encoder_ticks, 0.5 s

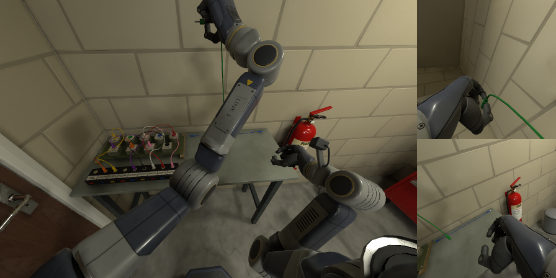R joints -5 21 42 136 23 -102 38, 440 -274 242, 56 56 -61, 70 -71 0, 10, tips 17 29 106, 18 65 108, 7 44 74, -10 40 66, -22 39 60. L joints -43 84 -8 51 -93 -69 39, 620 -36 612, 77 61 -20, -26 0 -97, 0, tips 18 -36 105, 19 -56 107, 7 -45 63, -10 -43 56, -22 -42 50. Torso joints 605. Base. Camera 117 -9 624, 75 -6 -66, -8 -100 0
1995,2291,2526,3598,2314,891,2479,10,17,29,106,18,65,108,7,44,74,-10,40,66,-22,39,60,1563,3003,1953,2632,992,1265,2496,0,18,-36,105,19,-56,107,7,-45,63,-10,-43,56,-22,-42,50,605,0,0,2048

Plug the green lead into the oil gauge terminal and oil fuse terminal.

1995,2291,2526,3598,2314,891,2479,10,17,29,107,17,65,108,7,44,75,-10,40,66,-21,39,60,1567,2964,1948,2662,990,1260,2506,0,21,-51,98,23,-39,94,7,-45,63,-10,-42,56,-22,-42,51,605,0,0,2048
